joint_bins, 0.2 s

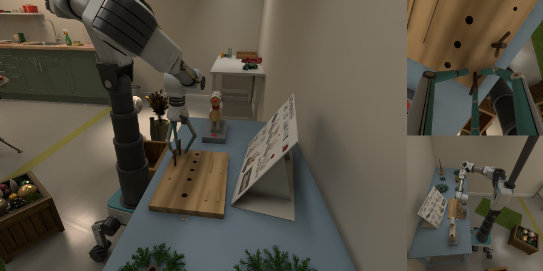R joints 81 34 -122 115 -115 61 80, 317 -94 20, 0 0 -100, -99 -17 0, 32, tips 0 -23 198, 18 11 198, -20 12 198. Torso joints 478. Base. Camera 649 -829 511, -26 85 -46, 95 30 1

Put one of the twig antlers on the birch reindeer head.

128 128 128 128 128 128 128 42 128 132 129 126 127 129 130 126 129 128 128 128 128
